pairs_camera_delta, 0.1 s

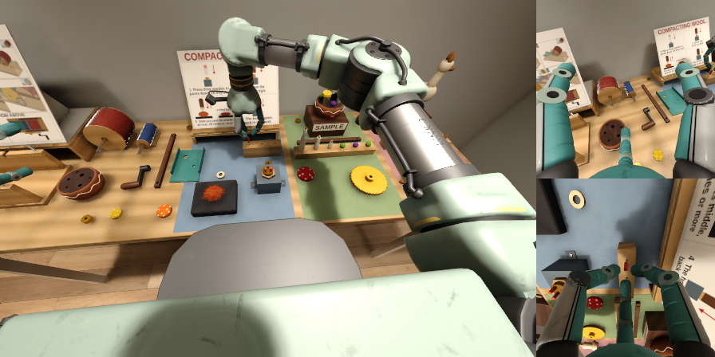R -67 -152 581, 0 58 82, 43 -74 52, 18, tips 0 -17 146, 15 9 147, -14 8 146. L -508 -70 324, 15 -68 72, 93 -14 -33, 142, tips 0 82 147, 71 -41 147, -71 -41 147. Base. Head -5 55. Camera 498, 0 -57 -82

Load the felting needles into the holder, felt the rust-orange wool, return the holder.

R: position x=+0 y=+10 z=+17 rotation rx=+0.4 ry=-0.1 rz=+0.1 thumb thumb_x=+0 thumb_y=+0 thumb_z=+0 index index_x=+0 index_y=+0 index_z=+0 middle middle_x=+0 middle_y=+0 middle_z=+0 | L: position x=+1 y=+0 z=+0 rotation rx=+0.0 ry=-0.1 rz=+0.1 | base forward=+0 left=+0 turn_left=+0.0
